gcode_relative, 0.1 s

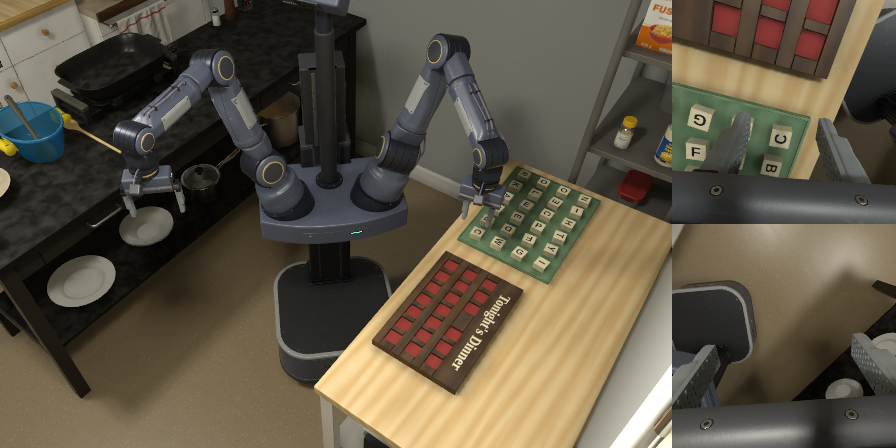R 312 -465 299, 0 0 -100, 0 -100 0, 110. L 343 364 181, 0 -1 -100, -55 -83 1, 54. Base. Camera 1422 -132 1338, -69 7 -72, 12 99 -2

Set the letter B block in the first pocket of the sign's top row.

T2 G91 G1 X-19.4 Y17.6 Z-8.0 A0.0 B0.0 C-2.2 S54.3
